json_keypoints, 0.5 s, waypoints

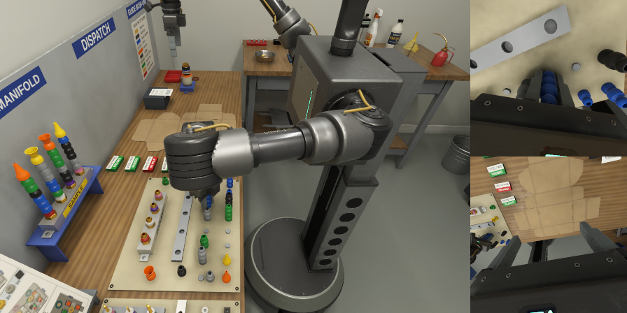R 557 -288 395, 0 0 -100, 0 -100 0, 110. L 437 153 22, 0 0 -100, -62 -79 0, 24. Base. Camera 379 734 726, -4 -76 -65, -100 4 2
{"right": {"points": [556.7, -287.8, 514.6, 556.6, -222.9, 394.6, 556.5, -352.9, 394.6]}, "left": {"points": [436.8, 153.5, 142.2, 423.6, 136.3, 22.1, 450.6, 170.7, 22.2]}, "base": [0.0, 0.0, 0.000]}

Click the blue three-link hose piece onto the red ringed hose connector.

{"right": {"points": [556.3, -287.9, 514.9, 556.3, -223.0, 394.8, 556.2, -353.0, 394.9]}, "left": {"points": [570.8, 267.0, 210.8, 560.7, 253.6, 90.8, 581.6, 280.4, 90.9]}}
